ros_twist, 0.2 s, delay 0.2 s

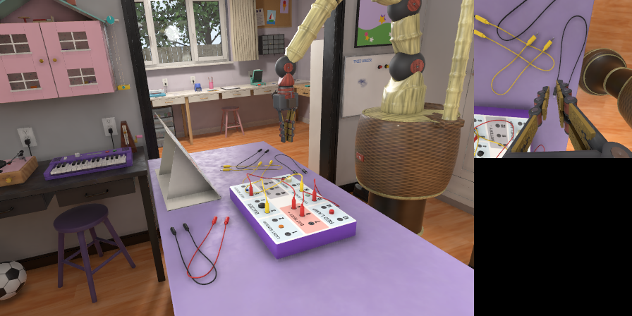R 542 20 145, 1 2 -100, -93 -36 -2, 14. Base. Camera 847 1167 490, -8 -94 -34, -99 11 -6

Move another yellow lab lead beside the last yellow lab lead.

twist: {linear: {x: -0.001, y: 0.004, z: -0.082}, angular: {x: 0.01, y: -0.02, z: 0.01}}
gripper: {position: 0.014}
cmd_vel: {linear: {x: 0.000, y: 0.000}, angular: {z: 0.00}}
